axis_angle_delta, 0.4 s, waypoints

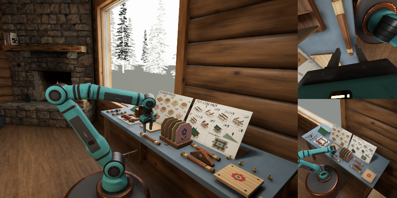R 280 -79 75, 13 19 -97, -99 4 -13, 44. Base. Camera -448 -938 540, 63 74 -21, 76 -64 3

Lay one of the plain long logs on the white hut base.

position: 0.6 0.6 -5.7; rotation: -0.89 0.45 -0.03 0.6
base: 0.0 0.0 0.0
